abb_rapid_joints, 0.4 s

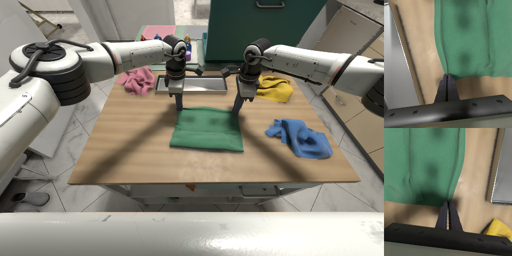R joints 84 28 -97 68 -92 79 -45, 569 -195 833, 1 0 -100, 100 -8 1, 5. L joints 88 2 -107 45 -80 76 -51, 590 54 833, 0 0 -100, -100 5 0, 2. Torso joints 352. Base. Head 0 55. Camera 141 0 1310, 57 0 -82, 0 -100 0
T_ROB_R: MoveAbsJ [84.3,28.2,-96.6,68.2,-91.6,79.4,-45.0], vmax, fine, tool0;
T_ROB_R: g_MoveTo 5.3;
T_ROB_L: MoveAbsJ [87.7,2.5,-106.8,45.4,-79.6,76.5,-50.6], vmax, fine, tool0;
T_ROB_L: g_MoveTo 2.2;
Set_torso [351.8];
Set_base [0.0,0.0,0.0];
Set_head [-0.1,55.1];

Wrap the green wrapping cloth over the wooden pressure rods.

T_ROB_R: MoveAbsJ [84.1,28.3,-96.7,68.4,-91.4,79.5,-44.9], vmax, fine, tool0;
T_ROB_R: g_MoveTo 0.8;
T_ROB_L: MoveAbsJ [87.7,3.0,-107.0,46.4,-79.7,76.1,-50.1], vmax, fine, tool0;
T_ROB_L: g_MoveTo 5.2;
